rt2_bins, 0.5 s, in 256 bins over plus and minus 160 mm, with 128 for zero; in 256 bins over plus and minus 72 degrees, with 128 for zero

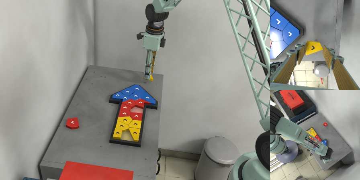R 501 -623 80, 0 0 -100, -15 -99 0, 60. Base. Camera 469 628 886, 6 -80 -60, -99 -14 8

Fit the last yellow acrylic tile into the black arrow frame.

0 140 228 130 128 129 133 180 128 128 128
